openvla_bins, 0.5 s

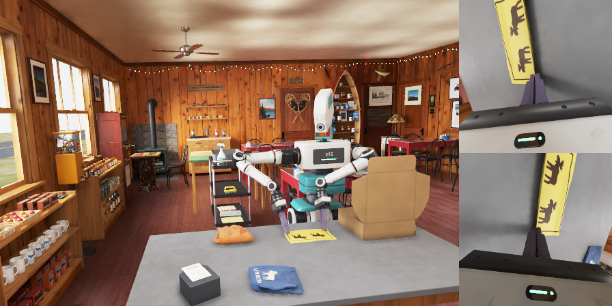R 313 429 1641, 23 92 -33, 9 -35 -93, 2. L 524 417 1668, -5 93 -36, -9 35 93, 2. Base. Camera 672, -4 -99 -13

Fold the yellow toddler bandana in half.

126 126 138 140 127 129 10 126 126 139 140 128 129 0 128 128 128
